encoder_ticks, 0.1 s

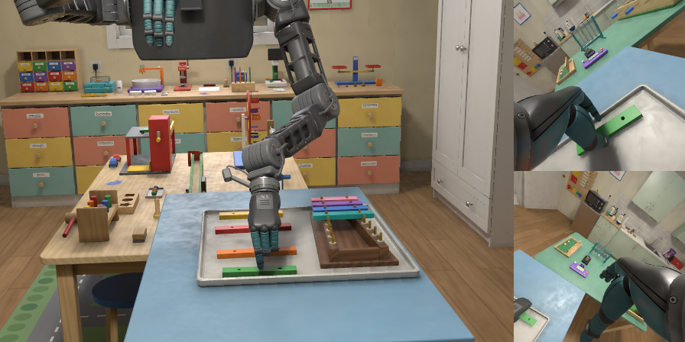R joints 90 20 -71 86 56 -91 60, 625 -28 498, 0 0 -100, 100 0 0, 96, tips 15 -12 123, 21 106 124, 4 106 125, -13 107 122. L joints 27 16 -40 71 8 -53 35, 618 138 41, 0 0 -100, -100 4 0, 16, tips 15 -25 124, 15 -69 125, 7 -43 74, -10 -40 66. Torso joints 455. Camera 1924 67 555, -97 5 -24, 6 100 -2
3075,2278,1237,3025,2681,1011,2725,96,15,-12,123,21,106,124,4,106,125,-13,107,122,2353,2225,1598,2856,2134,1451,2449,16,15,-25,124,15,-69,125,7,-43,74,-10,-40,66,455

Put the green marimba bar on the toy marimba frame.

3075,2278,1237,3025,2681,1011,2725,96,15,-12,123,21,106,124,4,106,125,-13,107,122,2354,2224,1597,2851,2133,1455,2449,20,15,-22,124,15,-71,125,6,-43,73,-10,-40,65,455
